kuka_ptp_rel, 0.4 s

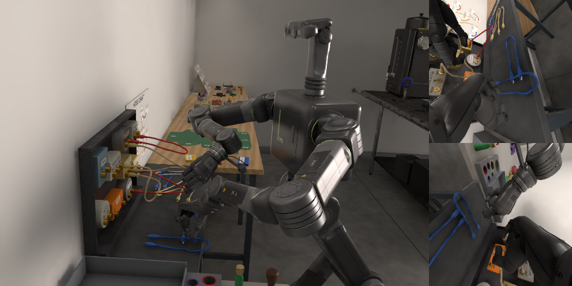R joints 70 36 -93 136 12 -77 20, 394 -43 985, 68 -24 -69, 34 94 0, 10, tips 18 29 106, 18 65 108, 6 43 74, -10 41 66, -21 39 59. L joints 73 47 -101 120 36 -40 7, 411 82 889, 42 9 -90, -19 98 0, 10, tips 17 -29 106, 18 -65 108, 7 -43 74, -10 -40 66, -22 -39 60. Torso joints 349. Base. Camera 586 1119 1513, -23 -93 -29, -97 22 4

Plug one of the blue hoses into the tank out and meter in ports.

R: PTP_REL {A1 -4.73, A2 -0.75, A3 -1.99, A4 -3.46, A5 -6.83, A6 -1.50, A7 3.07}
R: GRIP(10.2)
L: PTP_REL {A1 6.02, A2 -2.47, A3 -7.57, A4 -5.81, A5 4.66, A6 13.60, A7 -15.00}
L: GRIP(10.0)
